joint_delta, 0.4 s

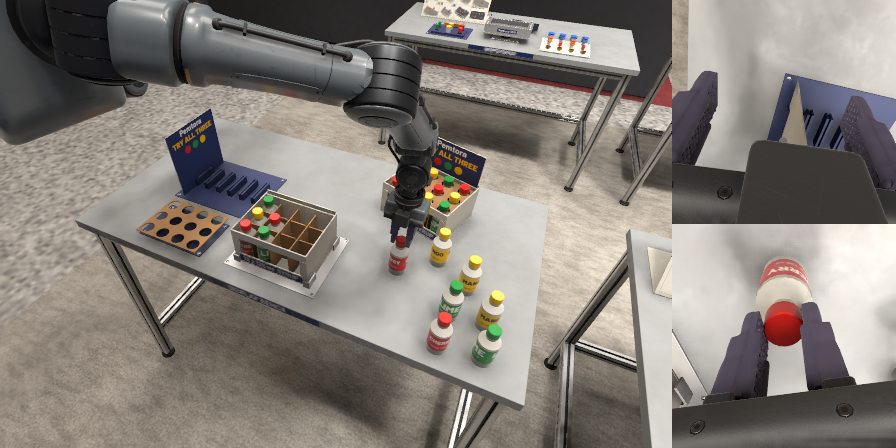R joints 75 48 -121 69 -47 5 -80, 484 -442 116, 0 0 -100, 26 -97 0, 27. L joints 33 2 28 79 -37 -109 28, 576 392 285, 7 0 -100, 32 -95 2, 94. Torso joints 651. Base. Camera -164 -766 826, 56 46 -68, 64 -77 1

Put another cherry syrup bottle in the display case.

R507505501509494498501473
